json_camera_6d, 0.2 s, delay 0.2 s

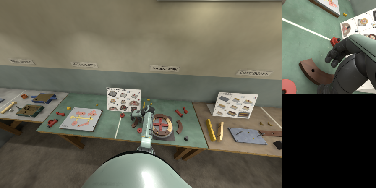R -46 274 980, 0 71 70, -90 -31 31, 58, tips 19 18 148, 31 95 150, 8 94 150, -14 48 80. Base. Head -9 45. Camera 955, 0 -71 -71
{"arm": {"position": [-0.046, 0.274, 0.980], "rotation": [-0.443, 0.632, -0.636, -0.896, -0.313, 0.315], "gripper": 0.058, "thumb": [0.019, 0.018, 0.148], "index": [0.031, 0.095, 0.150], "middle": [0.008, 0.094, 0.150], "ring": [-0.014, 0.048, 0.080]}, "base": [0.000, 0.000, 0.000], "head": [-0.150, 0.787]}

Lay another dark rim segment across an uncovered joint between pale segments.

{"arm": {"position": [-0.048, 0.288, 0.994], "rotation": [-0.446, 0.631, -0.635, -0.895, -0.315, 0.316], "gripper": 0.051, "thumb": [0.019, 0.023, 0.148], "index": [0.031, 0.090, 0.150], "middle": [0.008, 0.089, 0.150], "ring": [-0.014, 0.049, 0.079]}, "base": [0.000, 0.000, 0.000], "head": [-0.150, 0.787]}
